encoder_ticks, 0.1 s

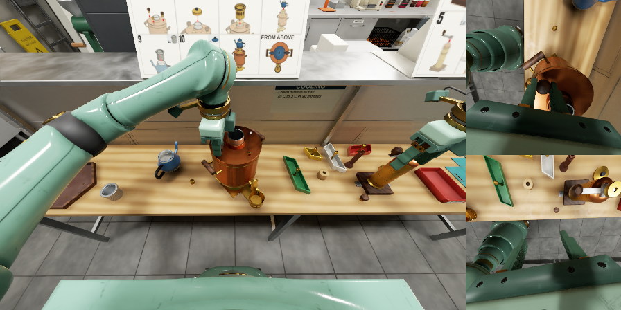R joints 133 87 -119 114 134 -117 55, 378 -451 281, -2 -1 -100, 20 -98 0, 66. L joints 83 17 -68 102 135 -142 -141, 437 40 270, -1 0 -100, 99 -13 -1, 25. Torso joints 323. Base. Head 0 52. Camera 148 0 602, 62 0 -78, 0 -100 0
3557,3034,691,3340,3568,712,2669,66,2993,2237,1274,3211,3587,432,445,25,323,0,0,2048,2047,2636

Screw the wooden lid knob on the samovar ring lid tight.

3557,3035,691,3340,3568,712,2669,66,2996,2236,1272,3206,3592,434,448,36,323,0,0,2048,2047,2636
